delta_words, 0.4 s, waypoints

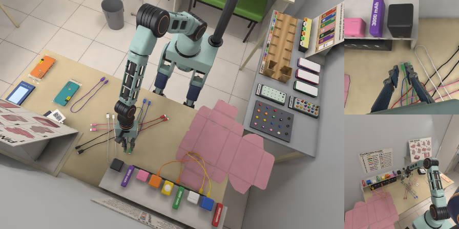R -124 1018 227, -2 94 -35, -100 0 7, 21. Base. Camera 1105, 9 92 38, 100 -10 0

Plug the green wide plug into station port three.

R right 3 down 67 away 2 tipaway 1 cw 1 B500500500
